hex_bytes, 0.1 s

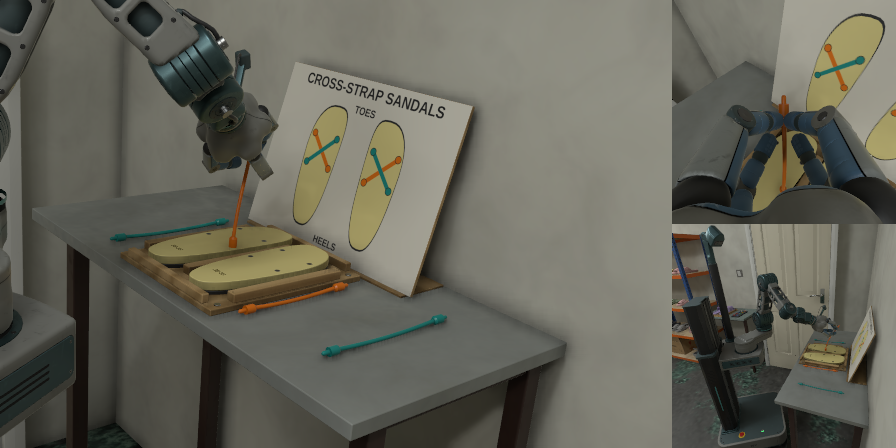R -109 314 1334, 15 50 85, 63 61 -47, 21, tips 0 -14 157, 13 0 158, 0 27 158, -26 0 158. Base. Camera 490, 3 30 95, 100 -10 0

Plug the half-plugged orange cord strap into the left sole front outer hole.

7C18178DA8087C27C9DDE800800800800800800800800800800800800800800800
